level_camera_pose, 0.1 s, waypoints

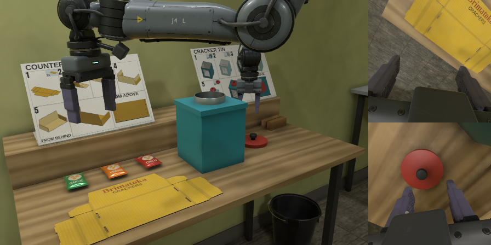R 246 353 1205, 0 100 0, -98 0 19, 55. L -208 186 667, 0 100 0, 53 0 85, 94. Base. Camera 1320, -1 31 95, 100 3 0
R562588551500600500402500519055 L448547417500600500553500585094 B500500500

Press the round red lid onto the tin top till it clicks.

R568608555500600500402500519055
